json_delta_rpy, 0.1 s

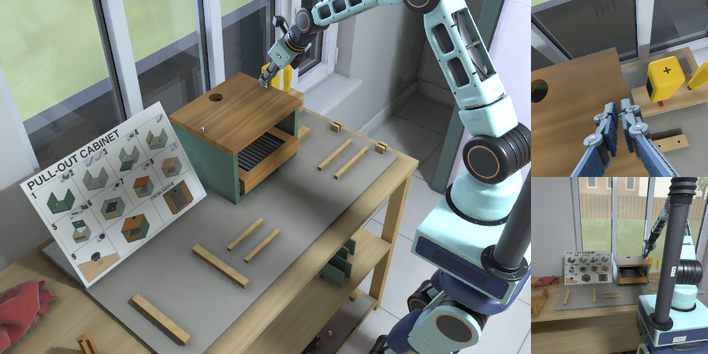R 722 -79 250, 55 1 -84, 0 -100 -1, 8. Base. Camera -154 956 1119, 47 -56 -68, -76 -64 0

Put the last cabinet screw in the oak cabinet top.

{"arm": {"position": {"x": -0.3, "y": 0.3, "z": -0.1}, "rotation": {"roll": -0.3, "pitch": -1.1, "yaw": -0.4}, "grip": 0.00}}
